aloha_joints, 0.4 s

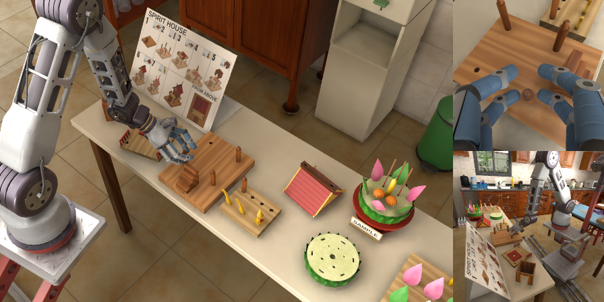R joints 2 37 137 74 -43 83, 689 -183 894, 23 -67 -71, -95 -31 -2, 23, tips 18 -20 147, 18 20 147, -18 19 147, -18 -20 147. Torso joints 445. Base. Camera -48 -718 1997, 56 30 -77, 48 -88 1
[0.043, 0.637, 2.395, 1.298, -0.750, 1.448, 0.18, 0.018, -0.020, 0.147, 0.018, 0.020, 0.147, -0.018, 0.019, 0.147, -0.018, -0.020, 0.147, 0.445, 0.000, 0.000, 0.000]

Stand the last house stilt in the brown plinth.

[0.066, 0.585, 2.399, 1.327, -0.735, 1.378, 0.19, 0.018, -0.020, 0.147, 0.018, 0.021, 0.147, -0.018, 0.020, 0.147, -0.018, -0.020, 0.147, 0.445, 0.000, 0.000, 0.000]
